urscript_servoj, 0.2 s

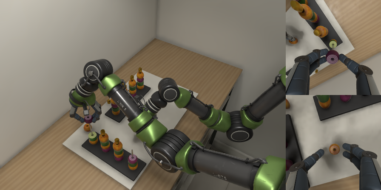R joints -17 13 113 21 -87 126, 582 -57 72, 32 -12 -94, -34 -94 0, 47, tips 0 -32 146, 12 31 147, -12 31 147. L joints -17 51 70 -33 -95 -134, 742 86 183, 0 0 -100, 77 64 0, 27, tips 0 21 145, 12 -21 146, -12 -23 146. Torso joints 588. Base. Camera 300 519 900, 30 -63 -71, -90 -43 0
servoj([-0.2981, 0.2295, 1.9693, 0.3627, -1.5108, 2.2003]) # right
rq_move(160) # right
set_thumb([0.000, -0.032, 0.146]) # right
set_index([0.012, 0.031, 0.147]) # right
set_middle([-0.012, 0.031, 0.147]) # right
servoj([-0.2905, 0.8942, 1.2175, -0.5706, -1.6531, -2.3409]) # left
rq_move(201) # left
set_thumb([0.000, 0.021, 0.145]) # left
set_index([0.012, -0.021, 0.146]) # left
set_middle([-0.012, -0.023, 0.146]) # left
set_torso([0.588])
set_base([0.000, 0.000, 0.0000])

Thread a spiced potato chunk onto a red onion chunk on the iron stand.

rq_move(159) # right
set_thumb([0.000, -0.033, 0.146]) # right
set_index([0.012, 0.032, 0.147]) # right
set_middle([-0.012, 0.032, 0.147]) # right
servoj([-0.2914, 0.8918, 1.2229, -0.5710, -1.6557, -2.3427]) # left
rq_move(231) # left
set_thumb([0.000, 0.015, 0.143]) # left
set_index([0.012, -0.016, 0.145]) # left
set_middle([-0.012, -0.016, 0.144]) # left
set_base([0.000, 0.000, -0.0003])
